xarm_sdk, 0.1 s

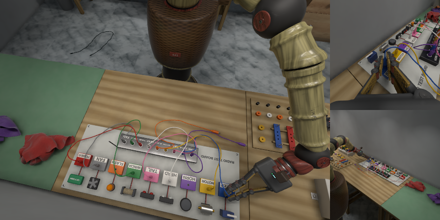R 817 299 65, 55 -68 -48, -77 -63 2, 11. Base. Camera 817 70 680, -41 -9 -91, -18 98 -1
arm.set_servo_cartesian([816.9, 299.3, 65.4, 177.9, -61.1, -48.9])
arm.set_gripper_position(69)
base.move(0.0, 0.0, 0.0)

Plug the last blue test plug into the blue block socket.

arm.set_servo_cartesian([812.7, 306.1, 60.7, 178.1, -60.2, -48.9])
arm.set_gripper_position(0)
